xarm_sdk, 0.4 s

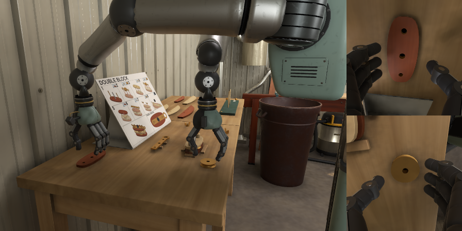R 303 121 46, -3 0 -100, -97 -23 3, 61, tips 0 -40 145, 23 39 147, 0 39 147, -23 39 147. L 670 296 48, -2 -1 -100, 97 26 -2, 69, tips 0 44 145, 23 -42 147, 0 -43 147, -23 -43 147. Base. Camera -8 820 361, 52 -82 -24, -85 -53 0
right.set_servo_cartesian([303.4, 121.2, 46.0, 178.1, 0.3, -76.7])
right.set_gripper_position(414)
right.move_thumb(0.0, -40.4, 144.9)
right.move_index(23.0, 38.7, 146.7)
right.move_middle(0.0, 38.7, 146.9)
right.move_ring(-23.0, 38.7, 146.7)
left.set_servo_cartesian([669.9, 296.3, 48.1, -179.0, 0.1, 104.9])
left.set_gripper_position(467)
left.move_thumb(0.0, 44.2, 145.0)
left.move_index(23.0, -42.4, 146.7)
left.move_middle(0.0, -42.8, 146.6)
left.move_ring(-23.0, -42.9, 146.6)
base.move(0.0, 0.0, 0.0)

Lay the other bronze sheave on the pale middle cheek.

right.set_servo_cartesian([302.0, 118.6, 27.4, 178.1, 0.4, -76.7])
right.set_gripper_position(418)
right.move_thumb(0.0, -40.8, 144.9)
right.move_index(23.0, 39.0, 146.7)
right.move_middle(0.0, 39.1, 146.9)
right.move_ring(-23.0, 39.0, 146.7)
left.set_servo_cartesian([669.8, 296.3, 47.9, -178.9, 0.1, 104.9])
left.set_gripper_position(472)
left.move_thumb(0.0, 45.0, 145.0)
left.move_index(23.0, -42.7, 146.7)
left.move_middle(0.0, -43.2, 146.6)
left.move_ring(-23.0, -43.5, 146.6)
base.move(-0.2, 0.1, 0.0)
